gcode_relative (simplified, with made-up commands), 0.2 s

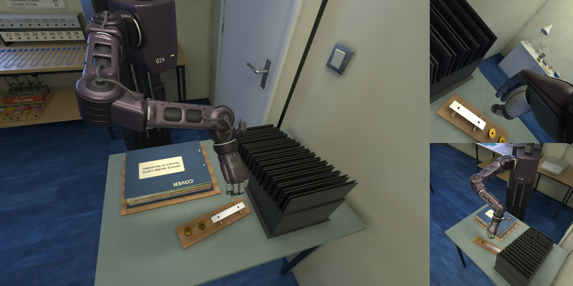R 585 -205 182, 0 1 -100, 91 -42 0, 13, tips 12 27 105, 17 52 105, 3 53 105, -10 53 102, -23 54 92. Base. Camera 703 -518 660, -39 61 -70, 81 59 6

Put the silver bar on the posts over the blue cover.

G91 G1 X-0.6 Y1.0 Z-34.1 A0.0 B0.0 C0.0 S31.2
M100 (thumb) 0.1 -10.1 0.0
M100 (index) 0.0 10.0 0.0
M100 (middle) 0.0 9.5 0.0
M100 (ring) 0.0 9.6 -0.2
M100 (little) 0.7 10.3 -0.8
